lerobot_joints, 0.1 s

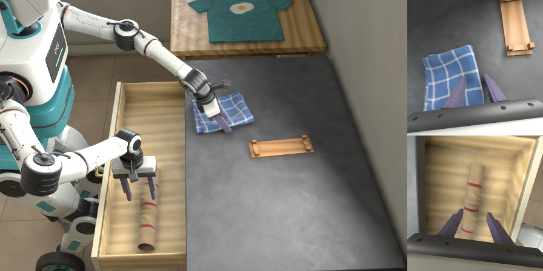R joints 99 61 -123 118 -100 65 -33, 391 -284 744, 4 0 -100, -100 -1 -4, 68. L joints 83 -13 -101 30 -110 69 60, 678 6 779, 40 15 -90, 20 -98 -7, 50. Torso joints 287. Base. Camera 600 -1196 1962, 0 70 -72, 100 -1 -1
{"right_j1.pos": 98.9, "right_j2.pos": 60.5, "right_j3.pos": -122.6, "right_j4.pos": 117.5, "right_j5.pos": -100.0, "right_j6.pos": 64.9, "right_j7.pos": -32.5, "right_grip.pos": 53, "left_j1.pos": 82.5, "left_j2.pos": -12.8, "left_j3.pos": -101.0, "left_j4.pos": 29.7, "left_j5.pos": -109.7, "left_j6.pos": 68.8, "left_j7.pos": 60.0, "left_grip.pos": 39, "t1.pos": 286.7, "forward.pos": 0.0, "left.pos": 0.0, "turn_left.pos": 0.0}

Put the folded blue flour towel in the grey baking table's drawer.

{"right_j1.pos": 98.9, "right_j2.pos": 60.5, "right_j3.pos": -122.6, "right_j4.pos": 117.5, "right_j5.pos": -100.0, "right_j6.pos": 64.9, "right_j7.pos": -32.5, "right_grip.pos": 53, "left_j1.pos": 82.4, "left_j2.pos": -13.2, "left_j3.pos": -101.0, "left_j4.pos": 29.0, "left_j5.pos": -109.7, "left_j6.pos": 68.8, "left_j7.pos": 60.0, "left_grip.pos": 8, "t1.pos": 286.6, "forward.pos": -0.1, "left.pos": 0.0, "turn_left.pos": 0.0}
